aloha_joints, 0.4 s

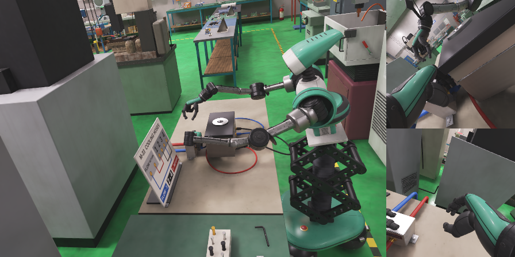R joints 83 9 -51 63 36 -62 48, 740 18 140, 22 34 -92, 97 -1 23, 26, tips 15 26 124, 24 67 125, 6 67 125, -10 40 66, -21 39 60. L joints 77 28 -35 40 101 -91 -82, 645 211 52, 5 -34 -94, -9 93 -35, 10, tips 14 -33 124, 23 -57 127, 4 -58 127, -17 -142 100, -38 -123 85. Torso joints 194. Base. Camera 232 1555 880, 27 -85 -45, -96 -23 -14
[1.344, 0.497, -0.616, 0.700, 1.760, -1.587, -1.435, 0.10, 0.014, -0.033, 0.124, 0.023, -0.057, 0.127, 0.004, -0.058, 0.127, -0.017, -0.142, 0.100, -0.038, -0.123, 0.085, 1.446, 0.161, -0.890, 1.101, 0.624, -1.074, 0.836, 0.27, 0.015, 0.026, 0.124, 0.024, 0.067, 0.125, 0.006, 0.067, 0.125, -0.010, 0.040, 0.066, -0.021, 0.039, 0.060, 0.194, 0.000, 0.000, 0.000]

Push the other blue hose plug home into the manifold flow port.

[1.351, 0.496, -0.617, 0.680, 1.755, -1.588, -1.444, 0.00, 0.018, -0.056, 0.114, 0.021, -0.044, 0.122, 0.005, -0.045, 0.121, -0.018, -0.145, 0.098, -0.038, -0.123, 0.085, 1.448, 0.158, -0.891, 1.096, 0.624, -1.073, 0.835, 0.27, 0.016, 0.026, 0.124, 0.025, 0.067, 0.125, 0.006, 0.067, 0.125, -0.010, 0.040, 0.066, -0.021, 0.039, 0.060, 0.194, 0.000, 0.000, 0.000]
